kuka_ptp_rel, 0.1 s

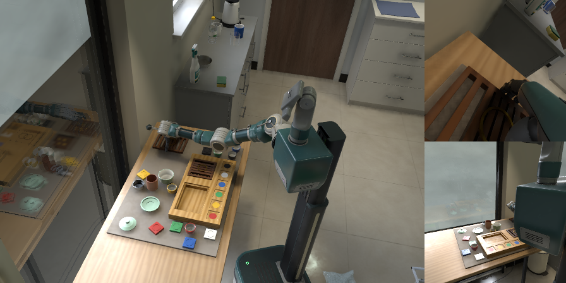R joints 41 33 17 36 -26 -82 84, 480 -652 19, -2 -1 -100, -44 -90 1, 96, tips 16 -23 117, 21 118 116, 4 118 118, -13 118 114, -28 111 98. Torso joints 714. Base. Camera 703 1066 1538, -20 -73 -66, -97 23 4

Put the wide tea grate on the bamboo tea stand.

PTP_REL {A1 -1.51, A2 -0.33, A3 0.49, A4 4.03, A5 0.46, A6 -2.07, A7 -1.32}
SET_index({index_x -1.0, index_y -1.3, index_z 1.0})
